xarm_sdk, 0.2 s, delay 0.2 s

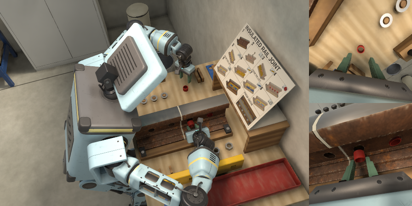R 446 -54 101, 0 81 -58, 100 0 0, 31. L 514 276 106, 0 -1 -100, -52 86 0, 52. Base. Camera 216 -765 1316, 5 61 -79, 96 -24 -12
right.set_servo_cartesian([445.8, -54.2, 100.6, -179.9, -54.2, 89.8])
right.set_gripper_position(243)
left.set_servo_cartesian([513.7, 276.4, 106.3, -179.8, -0.2, -148.9])
left.set_gripper_position(400)
base.move(0.0, 0.0, 0.0)

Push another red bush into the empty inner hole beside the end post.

right.set_servo_cartesian([446.3, -49.4, 100.8, -180.0, -54.3, 89.9])
right.set_gripper_position(134)
left.set_servo_cartesian([513.4, 276.2, 88.8, -180.2, -0.2, -148.9])
base.move(-0.1, 0.0, 0.0)
